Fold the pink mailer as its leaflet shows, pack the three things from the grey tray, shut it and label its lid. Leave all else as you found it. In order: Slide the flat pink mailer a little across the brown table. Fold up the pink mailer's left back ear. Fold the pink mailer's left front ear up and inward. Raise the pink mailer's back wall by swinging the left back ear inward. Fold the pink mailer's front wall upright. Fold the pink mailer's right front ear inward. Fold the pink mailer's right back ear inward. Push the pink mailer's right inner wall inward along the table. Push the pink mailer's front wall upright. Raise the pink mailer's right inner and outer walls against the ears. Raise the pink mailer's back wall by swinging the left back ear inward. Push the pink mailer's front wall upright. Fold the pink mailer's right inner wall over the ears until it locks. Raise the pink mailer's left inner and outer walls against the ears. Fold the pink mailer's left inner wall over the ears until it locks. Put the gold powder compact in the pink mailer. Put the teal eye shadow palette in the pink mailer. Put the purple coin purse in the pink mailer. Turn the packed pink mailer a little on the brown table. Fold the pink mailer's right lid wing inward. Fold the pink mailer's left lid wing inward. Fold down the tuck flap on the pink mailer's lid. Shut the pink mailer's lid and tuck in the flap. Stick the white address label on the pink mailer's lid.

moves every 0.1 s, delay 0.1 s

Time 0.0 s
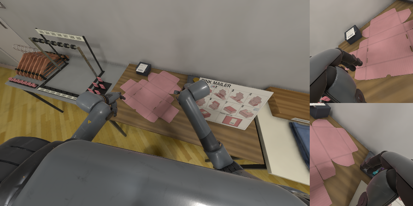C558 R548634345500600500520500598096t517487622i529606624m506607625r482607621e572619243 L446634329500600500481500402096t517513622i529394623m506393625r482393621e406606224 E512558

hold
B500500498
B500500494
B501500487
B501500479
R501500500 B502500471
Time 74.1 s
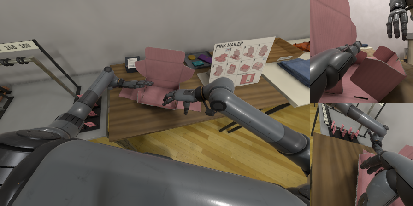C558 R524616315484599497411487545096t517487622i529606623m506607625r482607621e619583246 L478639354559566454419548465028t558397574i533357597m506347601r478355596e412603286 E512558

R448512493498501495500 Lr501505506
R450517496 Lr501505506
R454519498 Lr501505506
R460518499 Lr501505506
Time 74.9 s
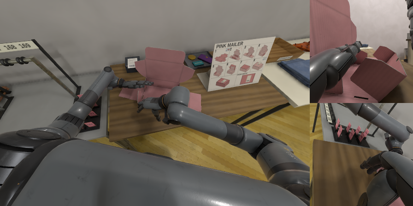C558 R493625311490599494412493546096t517487622i529606623m506607625r482607621e598599264 L478639354559566454419548466028t558397574i533357597m506347601r478356597e412603286 E512558

Lr501505506
Lr501505506
R500501503 Lr501505506
R501502505 Lr501505505
Lr501505505
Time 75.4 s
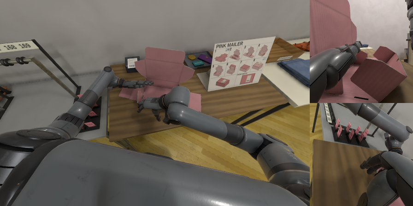C558 R493625311489599495412493546096t517487622i529606623m506607625r482607621e598599264 L478638354559566455420548465028t558397574i533357597m506347601r478355596e412603286 E512558

Lr501505505
Lr501505505
Lr501505506
R499502503 Lr501504505
R494512504499500500500 Lr501504505
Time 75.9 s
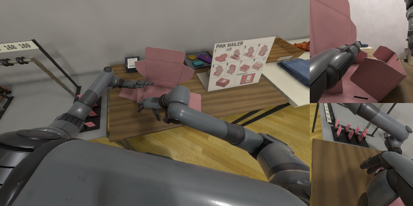C558 R494625311489599495412493546096t517487622i529606623m506607625r482607621e598598264 L478639354559566454419548465028t558397574i533357597m506347601r478357598e412603286 E512558

R488523505 Lr501504505
R484529508 Lr501504505
R484528512499501500500 Lr501504505
R490514516 Lr501505506
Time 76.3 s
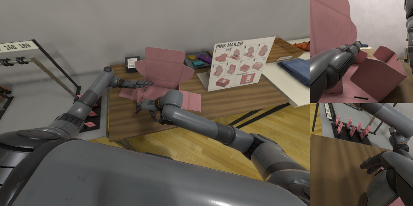C558 R488635314490599494412494546096t517487622i529606623m506607625r482607621e594601265 L478638354559566454420548465028t558397574i533357597m506347601r478355597e412603286 E512558

R499498520 Lr502505506
R504490523 Lr502505506
R505490524 Lr501505506
R505493525 Lr501505506
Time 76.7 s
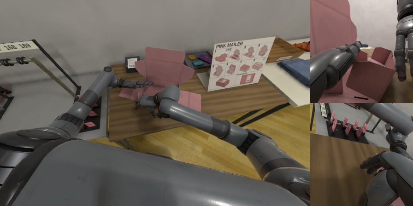C558 R488634321489599494412494547096t517487622i529606623m506607625r482607621e591601269 L478638354559566454420548465028t558397574i533357597m506347601r478355596e412603286 E512558

R505495525r500500499 Lr501505506
R504498518 Lr501505505
Lr501505505
Lr502505506
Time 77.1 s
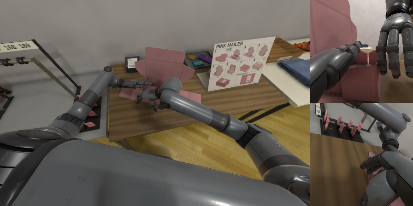C558 R489632329490599493412494547096t517487622i529606623m506607625r482605621e590597273 L478638354559566454420548465028t558397574i533357597m506347601r478356597e412603286 E512558

Rr500502499 Lr502505506
Lr502506506
Rr500503500 Lr502506507
Lr502505506
Lr501504505
Lr502505506
Lr502505506
Rr500501499 Lr502505506
Lr502506506
Lr502506506
Lr502505506
Lr502505505
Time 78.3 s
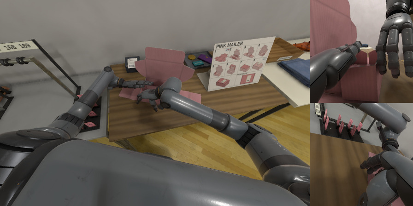C558 R489632329490599493412494547096t517487622i529606623m506607625r482607621e590597273 L478639354559566454419548465028t558397574i533357597m506347601r478357598e412603286 E512558

Lr502505505
Lr502505505
Lr501503504
Lr501502504
Lr501503504
Lr502505506
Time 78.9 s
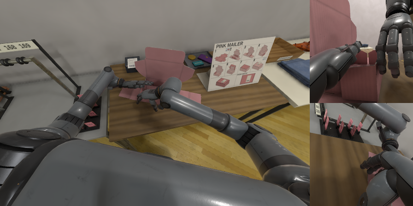C558 R489632329490599493412494547096t517487622i529606623m506607625r482607621e590597273 L478638354559566454420548465028t558397574i533357597m506347601r478354596e412603286 E512558

Lr502505506
Lr502506507
Rr500502500 Lr502505506
Lr502506507
Lr502505505
Lr502506506
Lr502505505
Rr500501499 Lr502507506
Lr502505504
L499515499495500503500r502506505
L499520501501499503500r502505503
